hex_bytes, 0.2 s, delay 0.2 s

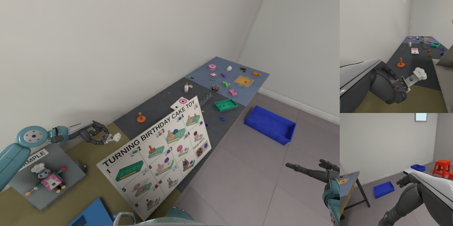R 482 443 154, 0 64 77, 100 -6 5, 96, tips 15 -12 123, 21 106 124, 4 106 125. L -299 490 293, 60 79 -7, -13 0 -99, 24, tips 15 -19 124, 15 -71 125, 6 -45 63. Base. Head 0 48. Camera 604, 0 74 67, 100 0 0

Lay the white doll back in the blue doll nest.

8008008008008008000008008008008008008008008008007FF84777091D8BF6AAE91800800800800800800800800800800800800800800
